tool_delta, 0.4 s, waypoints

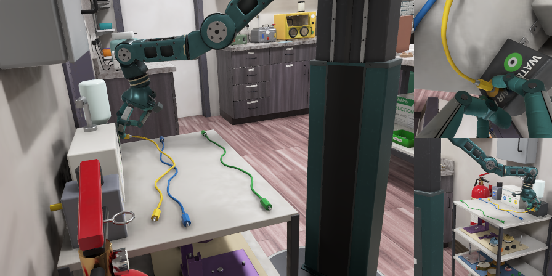R -268 301 957, -44 89 -13, -85 -46 -27, 36, tips 0 29 106, 22 13 148, -22 13 149. Base. Camera 350, -2 33 94, 100 7 0

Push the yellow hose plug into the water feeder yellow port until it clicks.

R503493498501501499498t500500501i499499502m502499502 B500500500
